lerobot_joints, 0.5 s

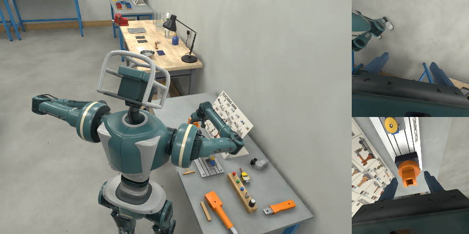R joints 57 38 -62 89 61 -71 9, 571 -164 957, 34 24 -91, -58 82 -1, 70. L joints 71 85 -96 129 72 -71 1, 300 343 930, 0 0 -100, 71 70 0, 110. Torso joints 483. Base. Camera -634 -351 1956, 76 21 -62, 30 -95 5
{"right_j1.pos": 57.2, "right_j2.pos": 38.0, "right_j3.pos": -62.2, "right_j4.pos": 88.8, "right_j5.pos": 60.6, "right_j6.pos": -70.7, "right_j7.pos": 8.5, "right_grip.pos": 64, "left_j1.pos": 70.5, "left_j2.pos": 85.3, "left_j3.pos": -96.4, "left_j4.pos": 128.8, "left_j5.pos": 71.8, "left_j6.pos": -70.9, "left_j7.pos": 1.5, "left_grip.pos": 100, "t1.pos": 482.9, "forward.pos": 0.0, "left.pos": 0.0, "turn_left.pos": 0.0}

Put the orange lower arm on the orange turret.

{"right_j1.pos": 56.0, "right_j2.pos": 40.4, "right_j3.pos": -61.7, "right_j4.pos": 92.4, "right_j5.pos": 61.0, "right_j6.pos": -71.1, "right_j7.pos": 9.6, "right_grip.pos": 64, "left_j1.pos": 70.6, "left_j2.pos": 85.3, "left_j3.pos": -96.4, "left_j4.pos": 128.8, "left_j5.pos": 71.8, "left_j6.pos": -70.9, "left_j7.pos": 1.5, "left_grip.pos": 100, "t1.pos": 483.0, "forward.pos": 0.1, "left.pos": 0.1, "turn_left.pos": 0.0}
